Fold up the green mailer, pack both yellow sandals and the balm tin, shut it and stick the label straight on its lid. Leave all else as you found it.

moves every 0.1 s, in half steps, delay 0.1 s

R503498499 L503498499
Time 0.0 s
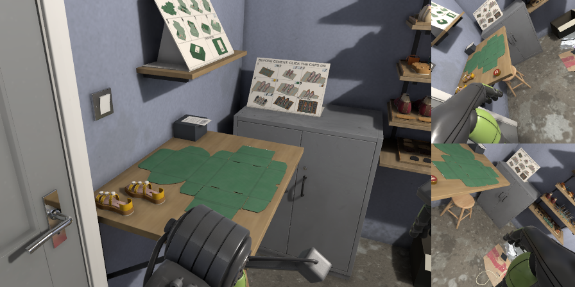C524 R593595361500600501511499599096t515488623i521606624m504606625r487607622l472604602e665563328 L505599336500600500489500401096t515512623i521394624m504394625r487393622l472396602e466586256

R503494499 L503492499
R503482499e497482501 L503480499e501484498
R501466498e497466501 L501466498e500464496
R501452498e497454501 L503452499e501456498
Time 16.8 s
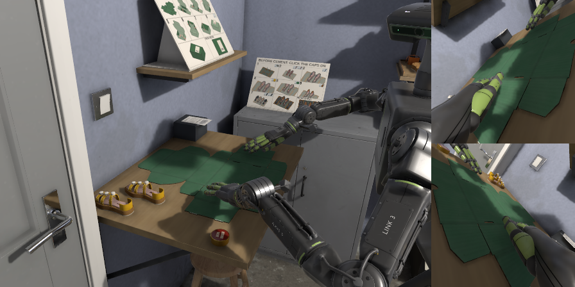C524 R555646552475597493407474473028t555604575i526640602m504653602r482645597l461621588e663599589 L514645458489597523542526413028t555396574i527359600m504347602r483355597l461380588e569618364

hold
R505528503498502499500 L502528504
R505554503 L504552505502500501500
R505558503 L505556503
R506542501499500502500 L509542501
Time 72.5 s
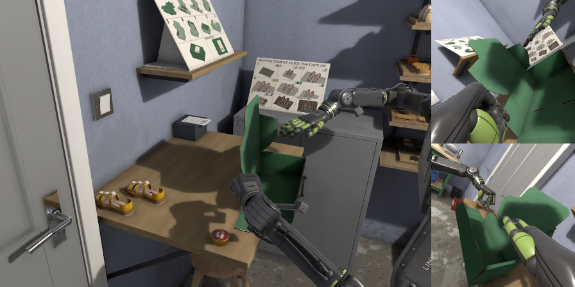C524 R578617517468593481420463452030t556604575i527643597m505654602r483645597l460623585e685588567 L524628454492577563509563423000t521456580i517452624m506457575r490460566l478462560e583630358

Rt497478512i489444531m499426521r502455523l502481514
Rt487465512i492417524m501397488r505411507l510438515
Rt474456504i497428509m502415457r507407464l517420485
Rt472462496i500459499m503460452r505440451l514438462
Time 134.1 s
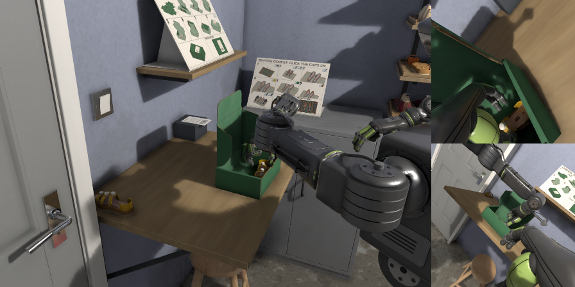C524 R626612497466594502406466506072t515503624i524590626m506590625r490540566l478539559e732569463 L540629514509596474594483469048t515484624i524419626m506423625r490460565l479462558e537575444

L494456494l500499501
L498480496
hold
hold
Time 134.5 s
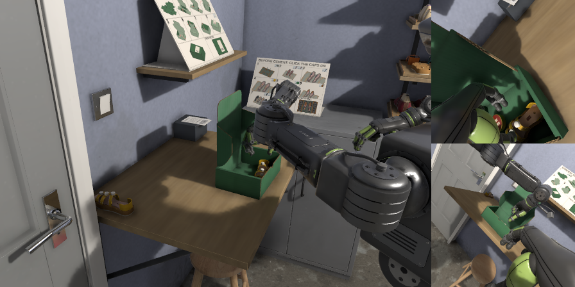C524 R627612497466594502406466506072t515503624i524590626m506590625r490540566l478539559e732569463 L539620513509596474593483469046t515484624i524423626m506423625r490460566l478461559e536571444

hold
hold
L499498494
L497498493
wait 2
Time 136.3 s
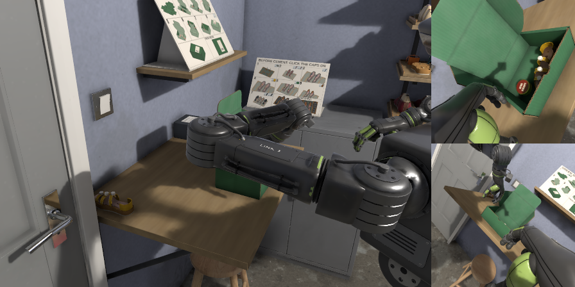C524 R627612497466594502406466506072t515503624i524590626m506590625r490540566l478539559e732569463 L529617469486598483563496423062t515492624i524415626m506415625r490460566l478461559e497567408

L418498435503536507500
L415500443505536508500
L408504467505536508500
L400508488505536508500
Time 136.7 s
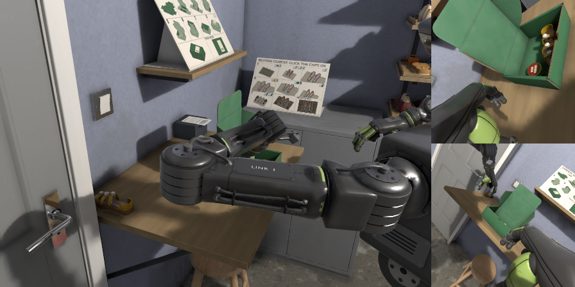C524 R626612497466594502406466506072t515503624i524590626m506590625r490540566l478539559e732569463 L511617457477597492540501408062t515492624i523415626m506415625r490460566l478461559e488569379

L396512497505536508500
L398512498504536509500
L398512498504536509500
L399512497505536508500
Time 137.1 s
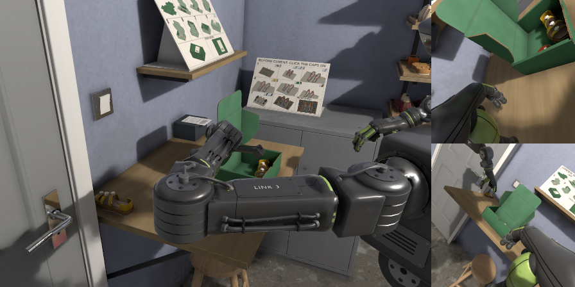C524 R626612497466594502406466506072t515503624i524590626m506590625r490540566l478539559e732569463 L489620456471596501514505401062t515492624i523415626m506415625r490460566l478461559e489573359

L399512497505538508500
L399512497505538508500
Re500502500 L399512497505536508500e500500504
L401510498505534508500
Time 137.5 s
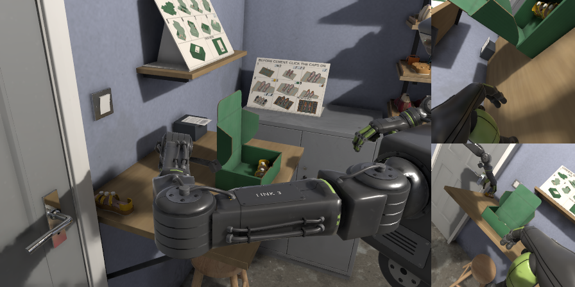C524 R626612497466594502406466506072t515503624i524590626m506590625r490540566l478539559e732569463 L467623456469594512486508401062t515492624i523415626m506415625r490460566l478461559e490574353

L400510499504534509500
L402514499504536509500
L411512497505532508500
L419510497503528507500
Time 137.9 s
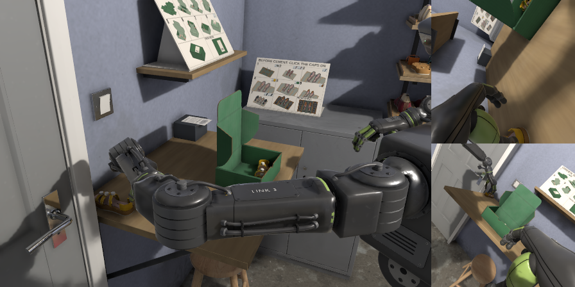C524 R626612497466594502406466506072t515503624i524590626m506590625r490540566l478539559e732569463 L445625457469592524461510409062t515492624i523415626m506415625r490460566l478461559e488576361

L440506498501522506500
L472502497501512503500
L493498496
hold
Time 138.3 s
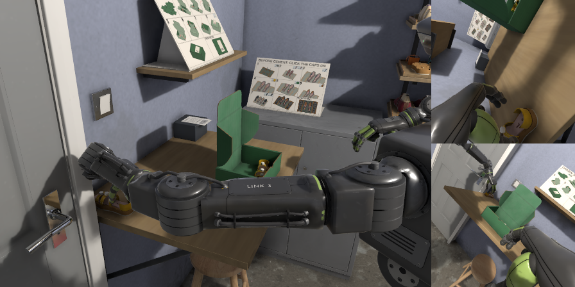C524 R626612497466594502406466506072t515503624i524590626m506590625r490540566l478539559e732569463 L435627457471591529449511415062t515492624i523415626m506415625r490460566l478461559e488580373

hold
hold
hold
L503498502
L503496502
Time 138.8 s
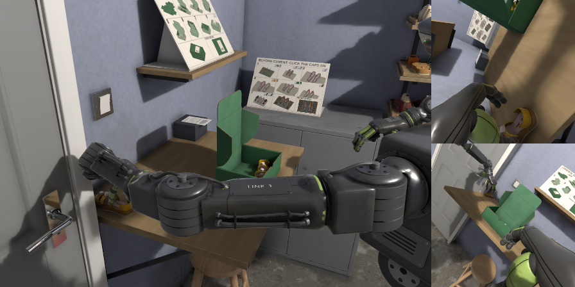C524 R626612497466594502406466506072t515503624i524590626m506590625r490540566l478539559e732569463 L435626456470591529449511415062t515492624i523415626m506415625r490460566l478461559e488580373

hold
hold
hold
L504498498 B501500500
L509498496 B503502500
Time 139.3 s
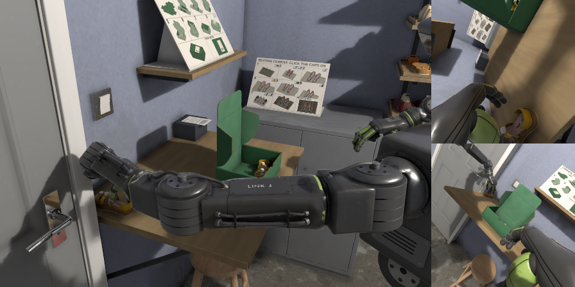C524 R626612497466594502406466506072t515503624i524590626m506590625r490540566l478539559e732569463 L435626457470591529449511415062t515492624i523415626m506415625r490460566l478461559e488580373

L514498492 B506504500
L517498492 B508506500
L515500491 B508506500
L514500492 B507505500
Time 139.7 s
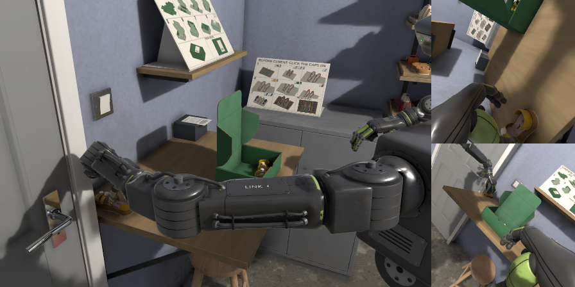C524 R624612498466594502406466506072t515503624i524590626m506590625r490540566l478539559e729569464 L436626457470591529449510415062t515492624i523415626m506415625r490460566l478461559e486580371

L510498492502500501500 B504503500
hold
hold
hold
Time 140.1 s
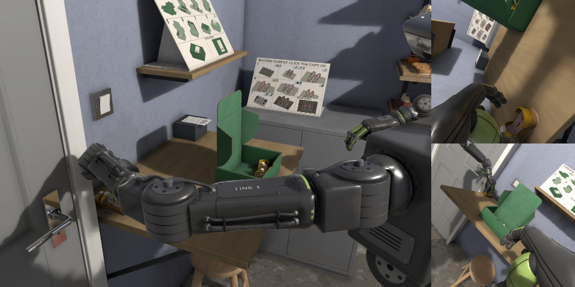C524 R621612499466594502406466506072t515503624i524590626m506590625r490540566l478539559e727569465 L434627457470591530449511415062t515492624i523415626m506415625r490460566l478461559e483580368

L502496501
hold
hold
hold
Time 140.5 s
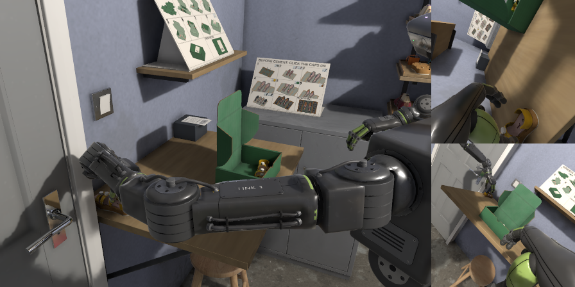C524 R622612499466594502406466506072t515503624i524590626m506590625r490540566l478539559e727569465 L435626457470591530449511415062t515492624i523415626m506415625r490460566l478461559e483580368

hold
hold
hold
L494526510
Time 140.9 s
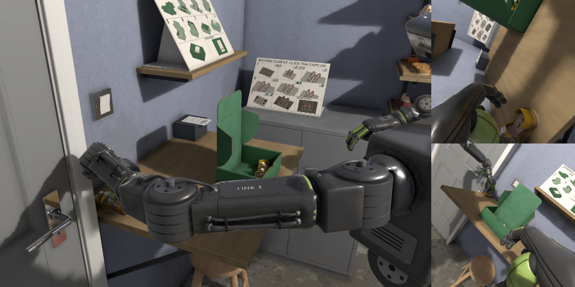C524 R622612499466594502406466506072t515503624i524590626m506590625r490540566l478539559e727569465 L435626457470591530449511415062t515492624i523415626m506415625r490460566l478461559e483580368

L487554520500502500500
L487556520
L489542514
L491536511
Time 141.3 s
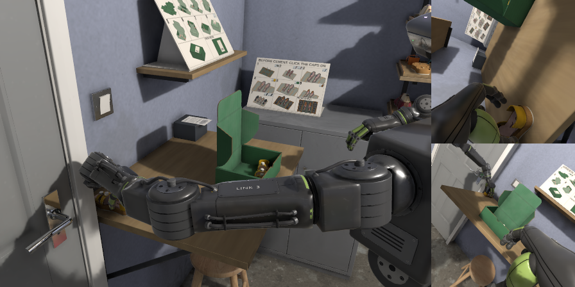C524 R622612499466594502406466506072t515503624i524590626m506590625r490540566l478539559e727569465 L433635460470591530448511415062t515492624i523415626m506415625r490460566l478461559e484584375

L493534507
L496520502
L498520499498500499500
hold
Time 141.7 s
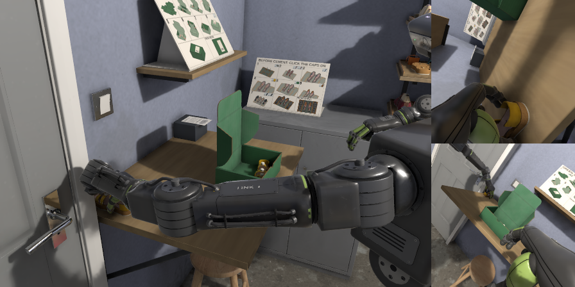C524 R623612499466594502406466506072t515503624i524590626m506590625r490540566l478539559e727569465 L431639462469590530449511415062t512492624i523415626m506415625r490460566l478461559e485587380

L496516500t505499501
Lt506499501
Lt507499501
L499516497t508499501
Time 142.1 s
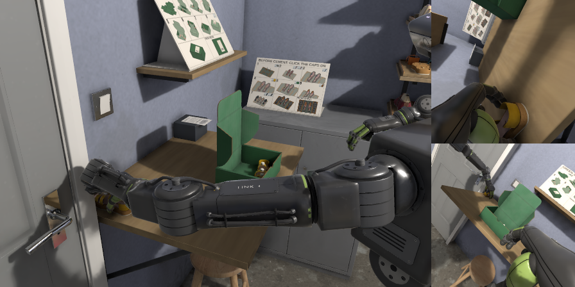C524 R622612499466594502406466506072t515503624i524590626m506590625r490540566l478539559e727569465 L431640463469590529449510415062t511492624i523415626m506415625r490460566l478461559e485587381

Lt509499501
Lt507494500i500505500m500506500
Lt505489500i500511500m500512500
Lt504489500i500511500m500512500
Lt504488500i500512500m500512500
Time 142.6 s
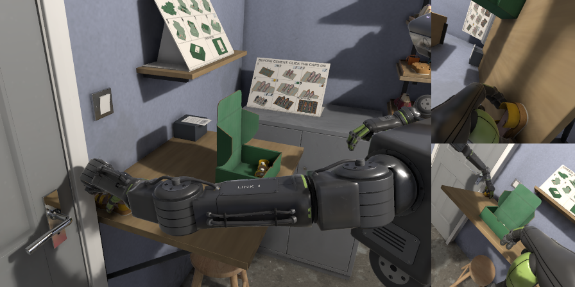C524 R622612499466594502406466506072t515503624i524590626m506590625r490540566l478539559e727569465 L430640462468590529449510415056t511491624i524419626m506420625r490460566l478461559e485587381

Lt504488500i500511500m500505500
Lt505501500i500506499m500505500
Li500508499m500504500
Lt504495500i500505499m500503499
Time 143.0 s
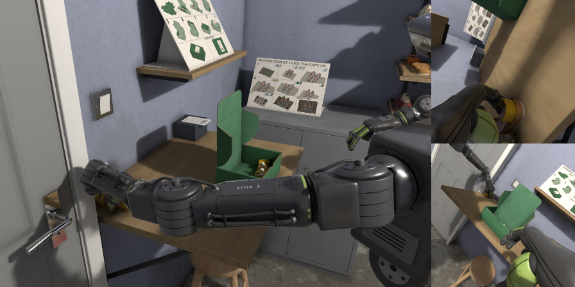C524 R622612499466594502406466506072t515503624i524590626m506590625r490540566l478539559e727569465 L431640463469590530449511415040t511484624i523427626m506431625r490460566l478461559e485587381

Lt505485499i500508499m500506498r500500497l500500498
Lt505476496i499511497m500508496l501500497
L499512494t505476496i499512497m500509497r500500497
L506494490t505477495i499514496m499511496r500500497l501499497
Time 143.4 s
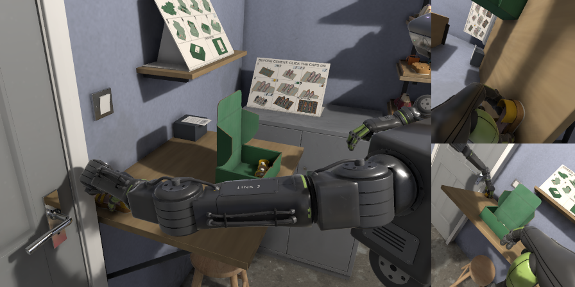C524 R622612499466594502406466506072t515503624i524590626m506590625r490540566l478539559e727569465 L431640463469590530449511415036t511482624i523430626m506433625r490460564l478461557e485587381

L512474484r500500497
L515454483t504482496i499511497m499509497l500499498
L518446483t503485497i499509498m500506498r500500497l500500498e494468464
L519444481l500500498
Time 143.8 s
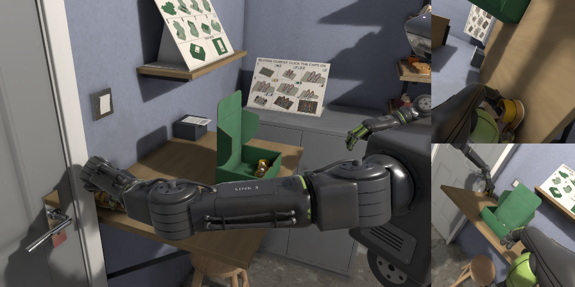C524 R621612499466594502406466506072t515503624i524590626m506590625r490540566l478539559e727569465 L432636460470591529449511415031t512481624i524433625m506436624r490460561l479460554e484585375

L518450483t502483497i499510498m500507498r500499497l500499498
L512468491t502480496m500508497l500499498
L504488498t502478495i498512497m500509497
Lt503478495r499499499l500499499
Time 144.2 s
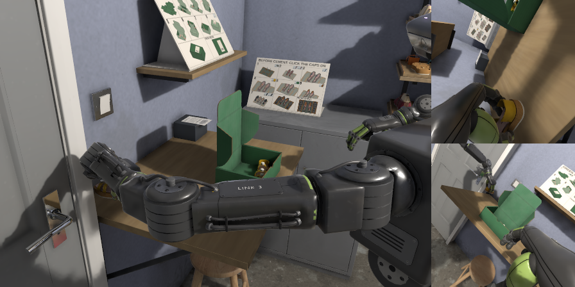C524 R622612499466594502406466506072t515503624i524590626m506590625r490540566l478539559e727570465 L436626457470591530449511415031t512481624i524433625m506436625r490459558l479459552e483580369

Lr499499499
L509496496i499511497
L541488487501500494500
L575482478502500489500r500499499
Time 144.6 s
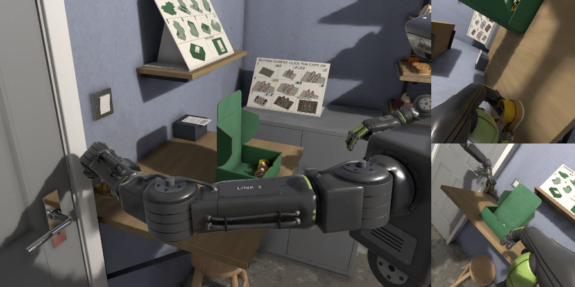C524 R622612499466594502406466506072t515503624i524590626m506590625r490540566l478539559e727570465 L436626457470591530449511415031t512480624i523434625m507436625r490458557l478458551e483580368

L592478472502500485500
L595478471501498484500
L594480473501498484500
L587482476501500484500
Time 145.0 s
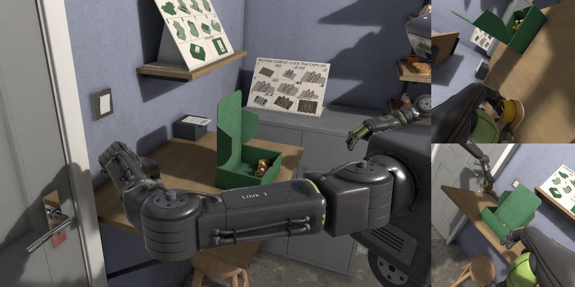C524 R622612499466594502406466506072t515503624i524590626m506590625r490540566l478539559e727569465 L454623452479593530451516415031t512480624i524434625m507436625r490457556l478458551e485578354

L554488484
L520494494
hold
hold
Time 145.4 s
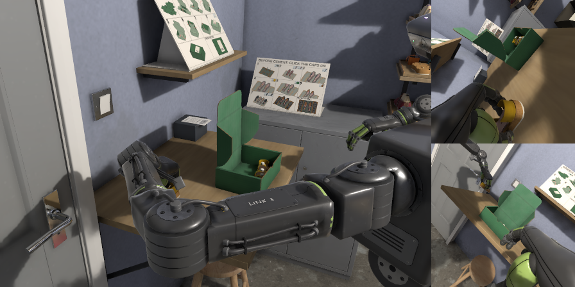C524 R622612499466594502406466506072t515503624i524590626m506590625r490540566l478539559e727570465 L466621449485594530452520414031t512480624i524434625m507436625r490457556l478458551e487577347

L500498500501500498500 B500499500
B497495497
B493488494
B491487494
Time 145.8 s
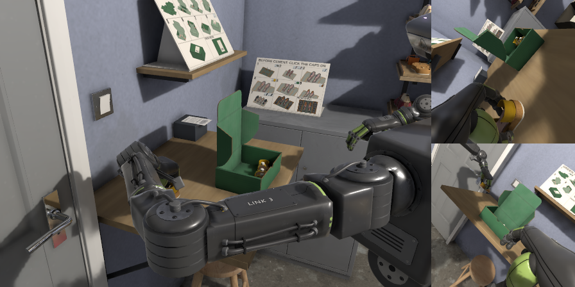C524 R622612499466594502406466507072t515503624i524590626m506590625r490540566l478539559e728570465 L467621450487594530452521415031t512480624i524434625m507436625r490457556l478458551e488577348

B495492497
hold
Lt502485497i499507498m499505498
hold
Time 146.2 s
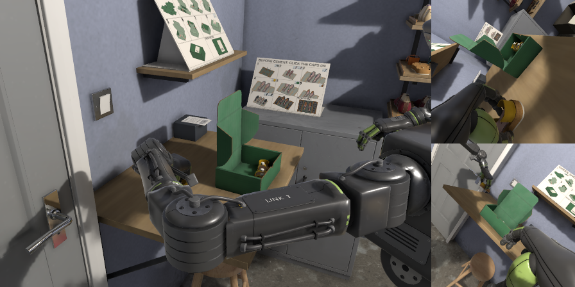C524 R630612499465594503407465508072t515503624i524590626m506590625r490540566l478539559e734570463 L474620451486594531451520415031t512480624i524434625m507436625r490457556l478458551e492577349

hold
hold
hold
L547484503501486503500
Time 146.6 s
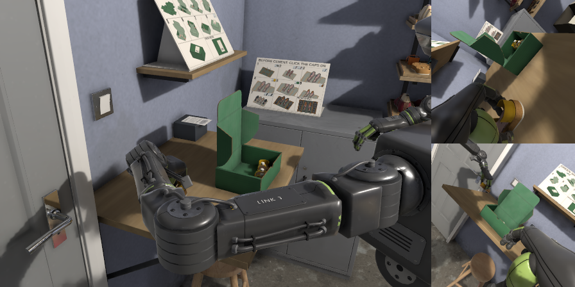C524 R628612499466594503406466508072t515503624i524590626m506590625r490540566l478539559e733570464 L471621451487594531451521415031t512481624i524433625m506435625r490457556l478458551e492577349

L584474509502474504500
L602466509502470504500t503484497m500507498
R501498498 L604466510502470504500t503482496i499509497m500508497
L603468512502470504500t503479496i498510498m499509497
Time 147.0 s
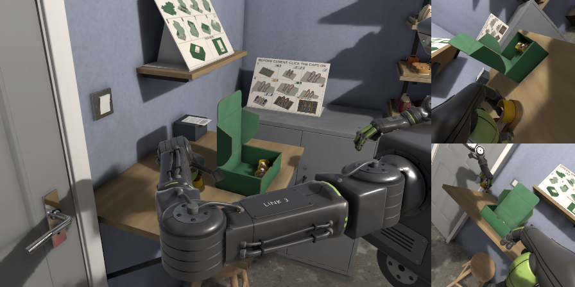C524 R628612499466594503406466508072t515503624i524590626m506590625r490540566l478539559e733570463 L486617453480594528464520409031t512481624i524433625m506435625r490457556l478458551e493576344

L600468512502470504500t503478495i498511497
L600468512502468504500
L597472517503468502500
L585486538503468502500e473498620
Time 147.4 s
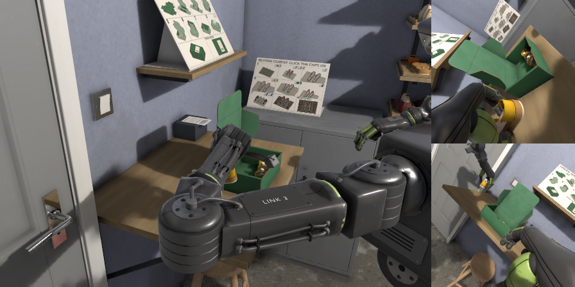C524 R628612499466594503406466508072t515503624i524590626m506590625r490540566l478539559e733570464 L507611455471593523485519403031t512480624i523433625m506435625r490457556l478458551e492575350

L574504559502468504500e484500659
L570512573502468504500e501506681
L570516578502468504500e520512681
L568516577502468504500e543514674
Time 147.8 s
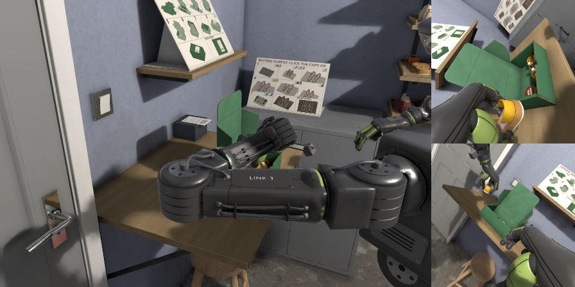C524 R628612499466594503406466508072t515503624i524590626m506590625r490540566l478539559e733570464 L524611466463591517507521403031t511480624i523433625m506435625r490457556l478458551e488576381

L570516573502468504500e560514661
L571516572502470504500t502486497i499507498m500506498e578510649
L565514573501470506500
L539512578501470506500
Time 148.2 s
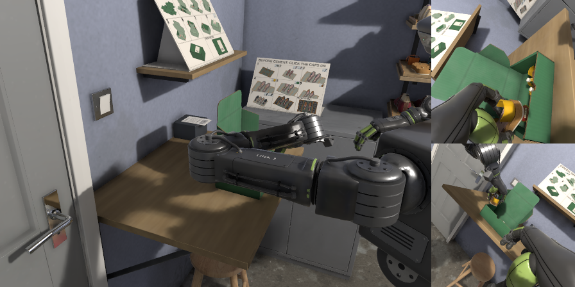C524 R628612499466594503406466508072t515503624i524590626m506590625r490540566l478539559e733570463 L538615483457590509530523407031t511480624i523433625m506435625r490457556l478458551e500578416

L510512583502470504500t502484497i500508498
L480514586502470504500
L464512588502470504500t502481496i499509498m500507497e556500546
L458510592502470504500t502479496i498510498m500508497e564496549
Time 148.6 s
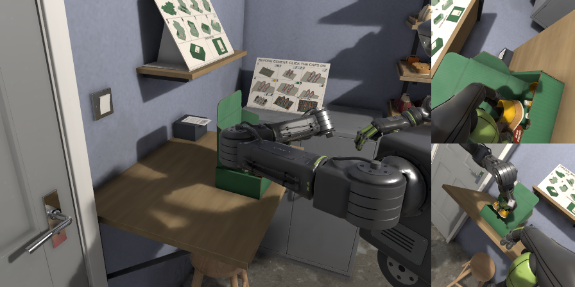C524 R629612499466594503406466508072t515503624i524590626m506590625r490540566l478539559e733570463 L541618501453588499550526417031t511481624i524433625m506435625r490457556l478458551e516581434

L461510586502472504500t502478495i498510497m500509496
L476508551501484503500t503476495i499513497m500511496
L491498515
L494496499502500501500t503480496i499510498m499510497
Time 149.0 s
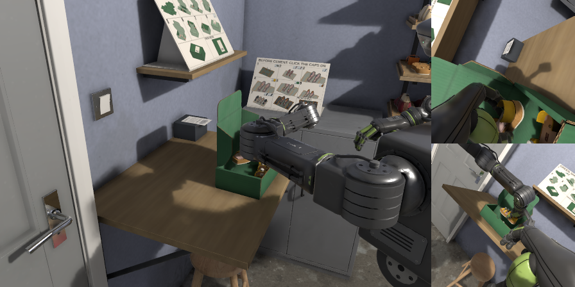C524 R629612499466594503406466508072t515503624i524590626m506590625r490540566l478539559e733570463 L534620518452587490564527428030t510480624i524434625m507435625r490457556l478458551e528581443

Lt503484497i498508498m499508498
Lt503485497i498507498m499507498
Lt504486497
Lt503487498
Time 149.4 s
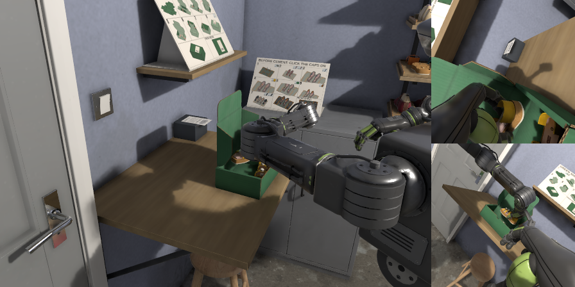C524 R628612499466594503406466508072t515503624i524590626m506590625r490540566l478539559e733570463 L533620518451587490564528429031t510480624i524434626m507435626r490457556l478458551e528581442

Li499506499m500506498
L499498494t502485498
Li499507498
hold
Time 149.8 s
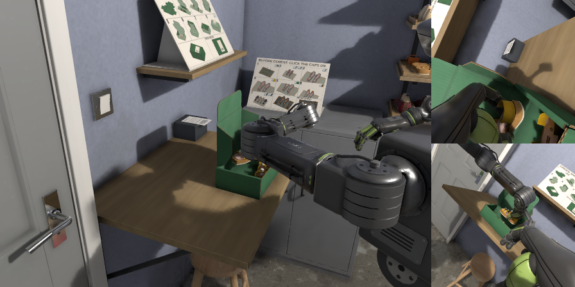C524 R628612499466594503406466508072t515503624i524590626m506590625r490540566l478539559e733570463 L533620518451587490564528429032t511481624i524434626m507435626r490457556l478458551e528581442

hold
L487530499t502486498i499506499
L474562500
L476570501
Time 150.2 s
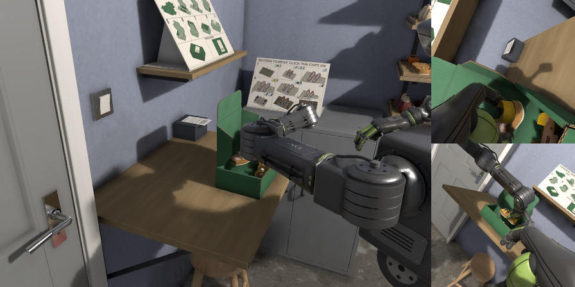C524 R629612499466594503406466508072t515503624i524590626m506590625r490540566l478539559e733570463 L532622518451587490564528429032t511481624i524434626m507435626r490457556l478458551e528582442

L487558506
L496550507t503487498e517522506
L497542505t503488498m499505498e516516505
L500524500t503487498m499506498
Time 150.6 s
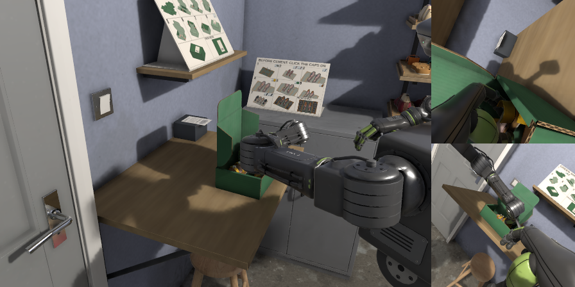C524 R628612499466594503406466508072t515503624i524590626m506590625r490540566l478539559e733570463 L528636520451587490564528429032t511481624i524434626m507435626r490457556l478458551e529589442

L499510497t502486497m499506497
L498506496t504484497i499509497m500508497
hold
Lt506482497i499510497m500510497
